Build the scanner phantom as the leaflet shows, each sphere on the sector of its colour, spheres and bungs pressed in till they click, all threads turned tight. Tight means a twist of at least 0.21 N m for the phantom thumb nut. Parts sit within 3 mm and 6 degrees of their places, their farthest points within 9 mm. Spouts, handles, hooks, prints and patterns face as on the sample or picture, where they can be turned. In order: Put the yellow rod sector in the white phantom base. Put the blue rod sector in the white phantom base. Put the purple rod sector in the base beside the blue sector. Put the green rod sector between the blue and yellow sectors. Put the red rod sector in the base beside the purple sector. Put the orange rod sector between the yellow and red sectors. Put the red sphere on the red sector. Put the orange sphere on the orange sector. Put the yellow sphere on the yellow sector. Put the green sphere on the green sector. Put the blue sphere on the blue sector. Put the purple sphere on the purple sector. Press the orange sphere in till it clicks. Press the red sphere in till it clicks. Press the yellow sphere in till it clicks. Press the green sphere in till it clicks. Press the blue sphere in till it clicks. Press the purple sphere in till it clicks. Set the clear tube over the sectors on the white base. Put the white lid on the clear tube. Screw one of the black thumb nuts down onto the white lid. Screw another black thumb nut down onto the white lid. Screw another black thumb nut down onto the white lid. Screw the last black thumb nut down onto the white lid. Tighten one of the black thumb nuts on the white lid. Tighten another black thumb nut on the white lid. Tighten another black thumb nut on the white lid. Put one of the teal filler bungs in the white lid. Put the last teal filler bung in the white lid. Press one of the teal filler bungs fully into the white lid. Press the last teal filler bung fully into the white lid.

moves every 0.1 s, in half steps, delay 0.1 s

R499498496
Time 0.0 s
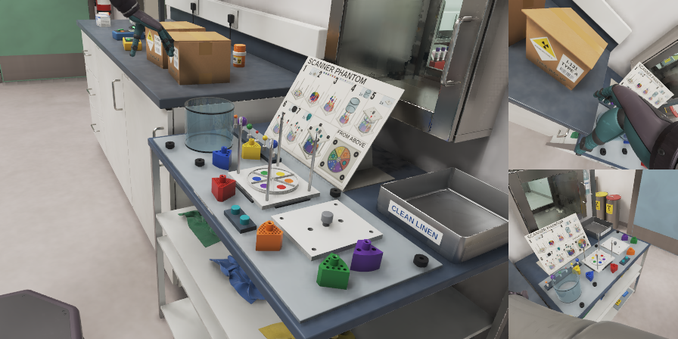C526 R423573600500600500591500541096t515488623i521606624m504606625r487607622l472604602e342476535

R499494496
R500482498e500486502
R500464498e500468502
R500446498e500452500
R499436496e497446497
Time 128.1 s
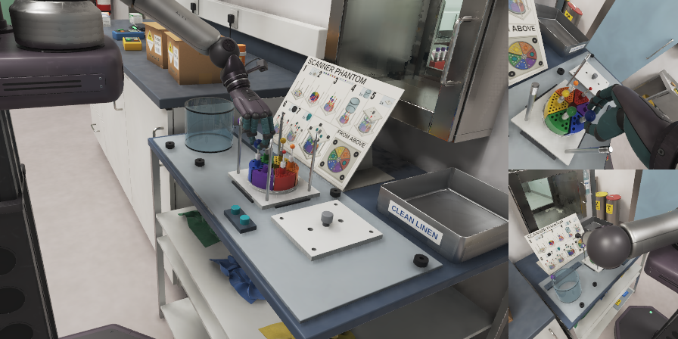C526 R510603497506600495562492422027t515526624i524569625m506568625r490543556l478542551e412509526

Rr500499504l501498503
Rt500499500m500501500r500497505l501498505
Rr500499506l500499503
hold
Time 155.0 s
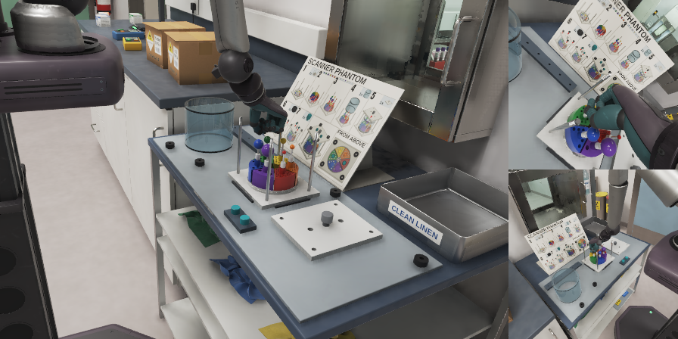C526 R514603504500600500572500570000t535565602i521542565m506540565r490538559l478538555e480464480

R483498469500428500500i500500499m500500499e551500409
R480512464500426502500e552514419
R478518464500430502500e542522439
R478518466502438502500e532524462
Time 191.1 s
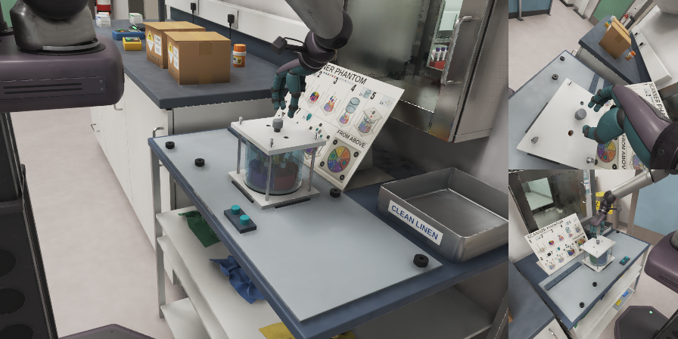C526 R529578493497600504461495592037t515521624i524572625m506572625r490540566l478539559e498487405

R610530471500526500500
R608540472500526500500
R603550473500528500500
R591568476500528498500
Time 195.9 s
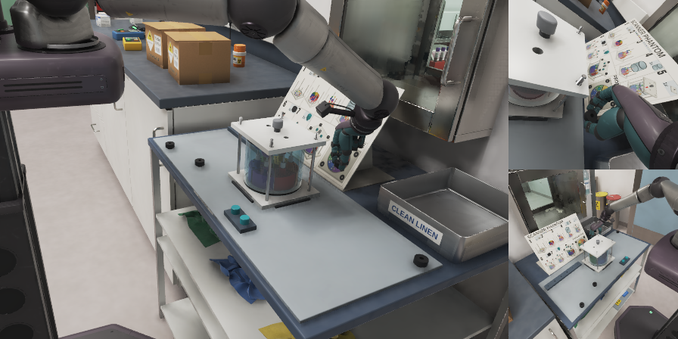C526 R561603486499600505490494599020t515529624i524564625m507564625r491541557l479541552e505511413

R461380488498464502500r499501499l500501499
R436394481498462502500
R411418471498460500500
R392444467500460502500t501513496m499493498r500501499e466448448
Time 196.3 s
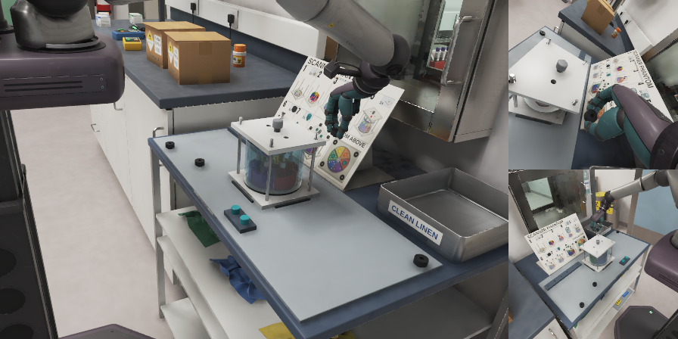C526 R552584483497600504467495594020t515529624i524564625m507564625r490542557l478542551e502497408

R381464463500462502500e463458443
R376480460500466502500
R379484463500468502500
R388490466498472502500
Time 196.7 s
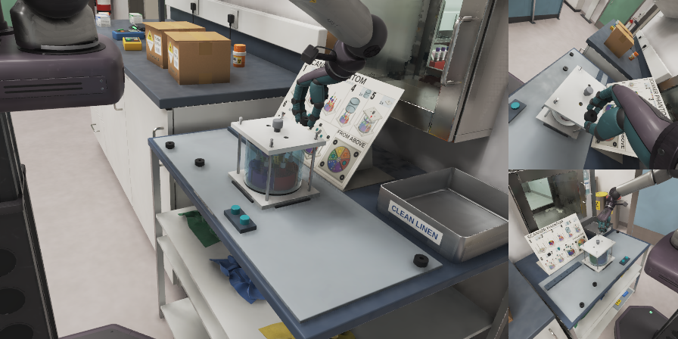C526 R531579476496600504447495585020t515529624i524564625m506563625r490542556l478542551e494489398

R408494473498476502500
R434502480500484502500
R461506488500490500500
hold
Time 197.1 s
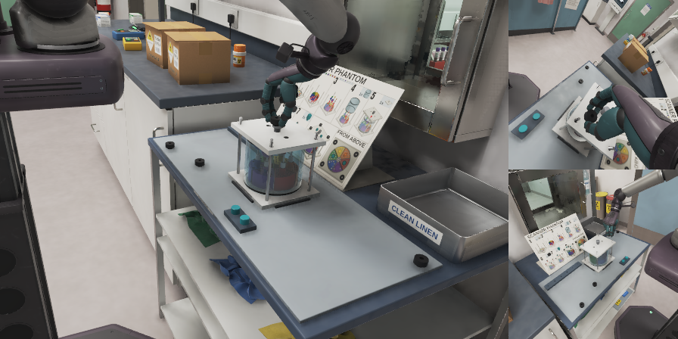C526 R518579472495600503438495578020t515529624i524564625m506563625r490542556l478542551e490485393

R494502499500498500500
hold
R498498500
hold
hold
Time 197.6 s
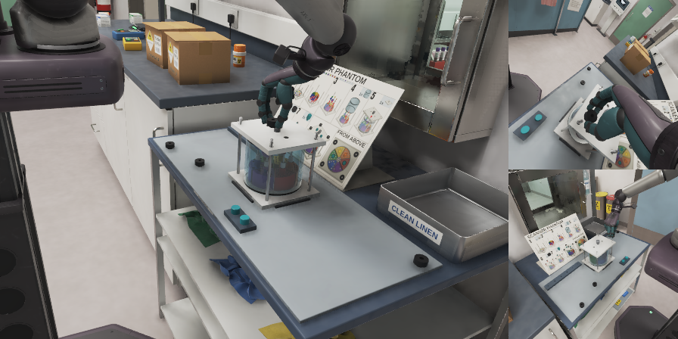C526 R517579472495600503437495578020t515529624i524564625m506563625r490542556l478542551e490485393

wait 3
R498514498498500502500
R500526498
R500534498
R500532498500500502500
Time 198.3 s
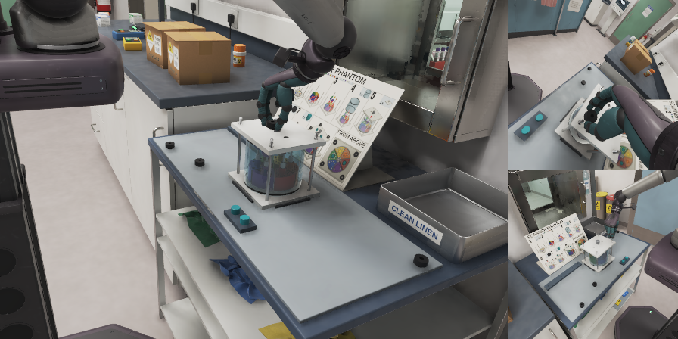C526 R517582471494600502437495578020t515529624i524564625m506563625r490542556l478542551e492487394

R498526500
R498520500
R498512500
hold
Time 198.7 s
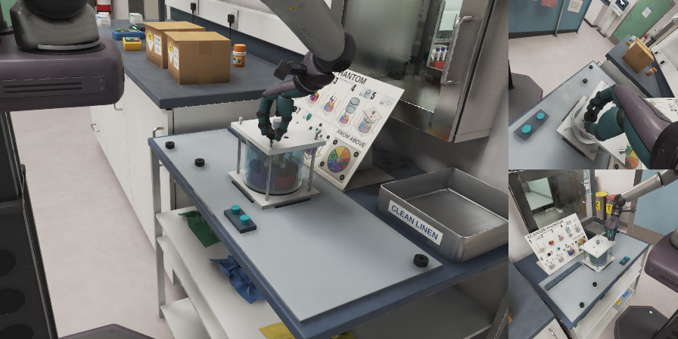C526 R518587471493600502437494578020t515529624i524564625m506563625r490542556l478542551e493490394

hold
Rt500513497m500494498r500501500
hold
R498500500500504500500
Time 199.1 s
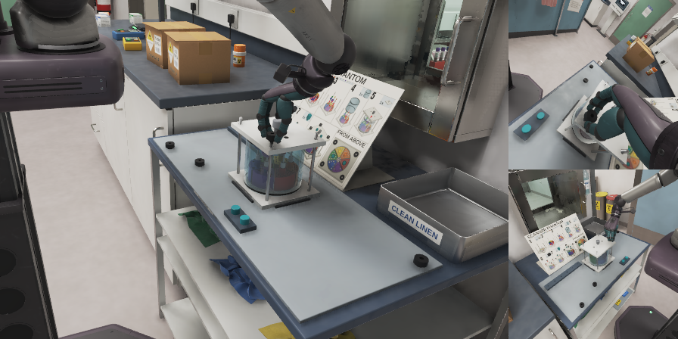C526 R517587471493600502437494578020t514529624i524564625m506563625r490543556l478542551e493491394

R498504498500522500500
R498508498500544500500
R496512499500560500500
R496512499500568500500
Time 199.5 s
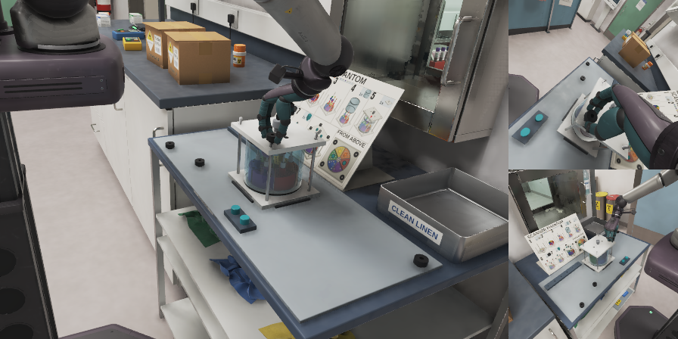C526 R518588471494600503451494587020t514529624i524564625m506564625r490543556l478542551e490489390

R496510499500572500500
R498506498500568498500
R498502498500548498500
R498502498
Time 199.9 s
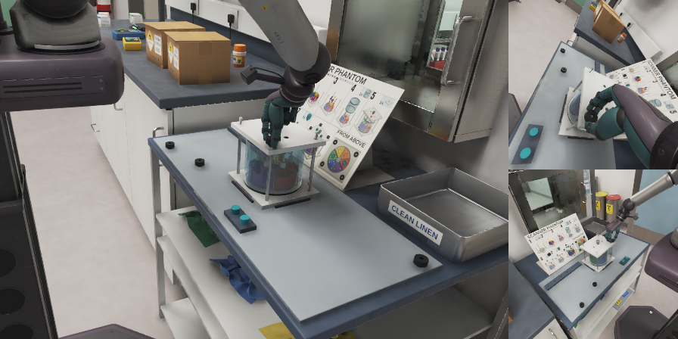C526 R517590471495600505491494599020t513529624i524564625m506564626r490543556l478542551e485484386

Rt503513496
hold
hold
Rt502507499i499496499m500497499
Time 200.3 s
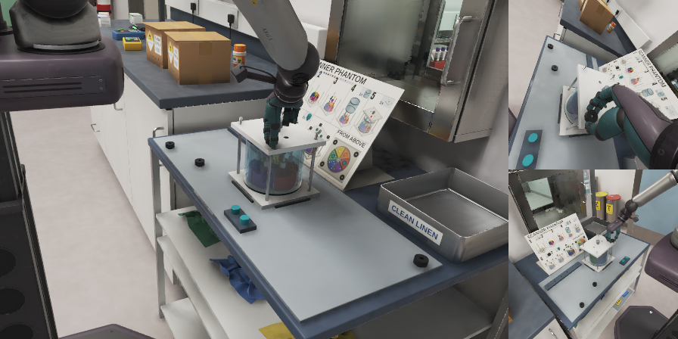C526 R517590471496600506497494600020t513529624i524564625m506564626r490543556l478542551e484483386

R498500500t499500500i500499500m500499500
R496498511499500496500t500498500i500502500m500502500
R495496522501500494500t500496500i500504500m500504500
R487496523t501493500i500508500m500509500r500499502l500499501
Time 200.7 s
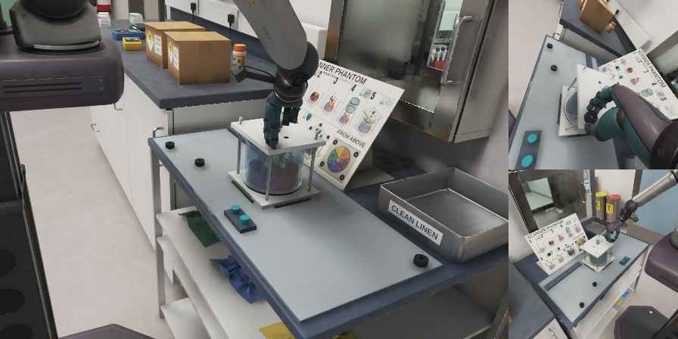C526 R517590472498600505498495600027t513524625i524566625m506566626r490543556l478542551e485483387

R479498523m500507500r500500504l500500503
R475500524t503500499r500499504l500499504
R477500528500500500500
R487498532t505507500r500497504l501497504
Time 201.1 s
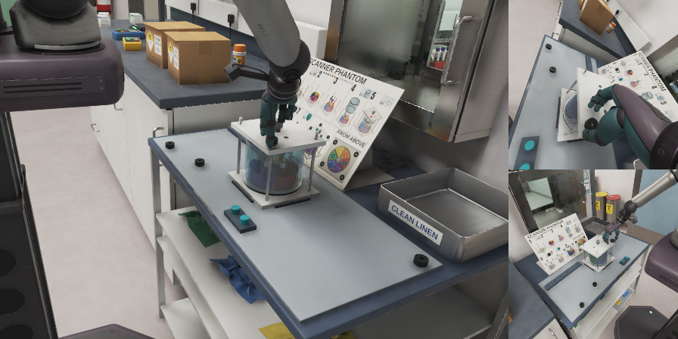C526 R514590476499600506498494600045t514513624i524572626m506573626r490542560l478541555e486481389

R502498534t503510500i499500500r500498504l501498503
R515498529t501512499r500499504l501499503
R525498521500500498500t498511499
R532498507t494509499r500500502
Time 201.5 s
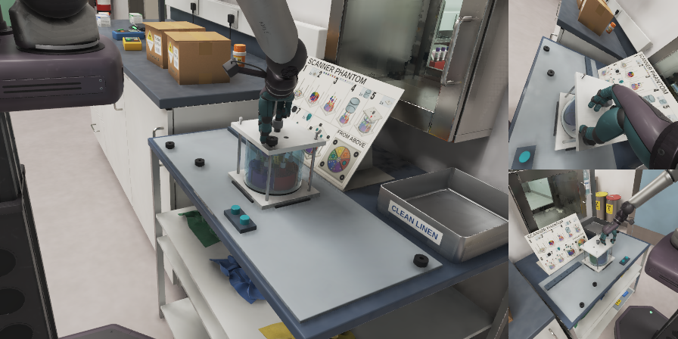C526 R515589481498600506499494600035t523523624i523572625m506573626r490540565l479539559e488481393

R534500495500500498500t491504499l500500501
R529500481t490499500
R521500473500500500500t492494501
R507502468t494490502
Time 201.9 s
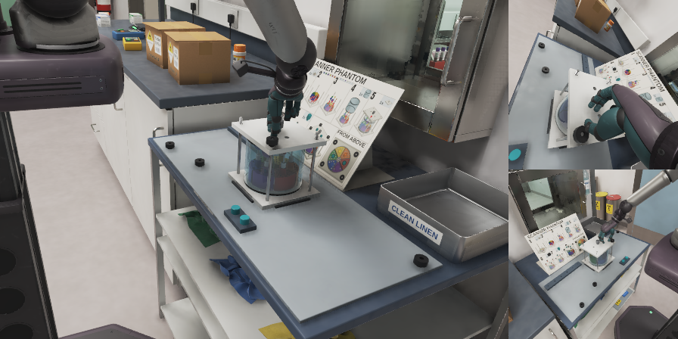C526 R520589480499600505499495600025t514533622i523572625m506573625r490540566l479539560e489482392

R493502467500500500500t497487502
R479502472t500486502
R471500480500500500500t503487502
R466500493t506491501
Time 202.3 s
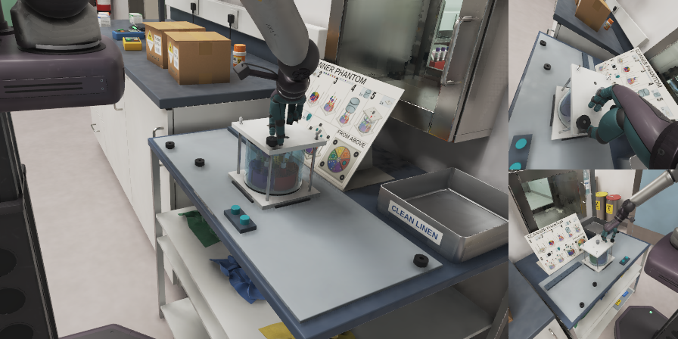C526 R519589475499600505500495600038t507519624i523572625m506573626r490540566l479539560e486482389

R464500506t508495501
R471500517500500500500t509500500
R481500525500502500500t506503500
R494498530t504505500
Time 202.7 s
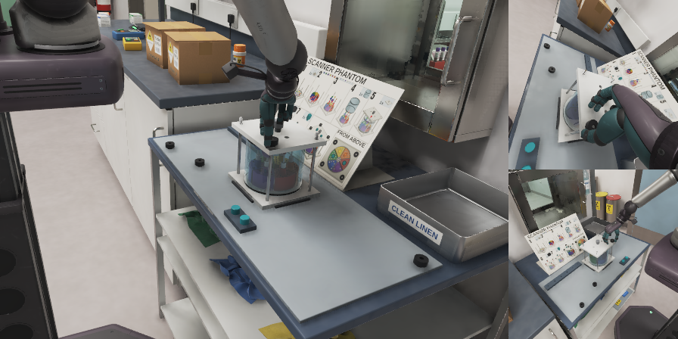C526 R514590477499600505501495600043t517514625i523572625m506573626r490540566l479539560e486480389

R505498530t501506500
R516498525t499508500
R524498517t496508500
R530500506t494506499
